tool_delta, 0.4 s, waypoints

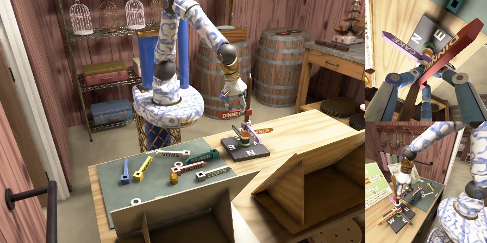R 222 531 1049, 26 96 2, -32 7 94, 24, tips 0 -14 149, 14 10 147, -25 15 147. Base. Camera 731, -2 48 88, 100 4 0

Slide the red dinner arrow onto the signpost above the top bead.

R508502531500500500485t500513494i495490496m505493497 B500500500
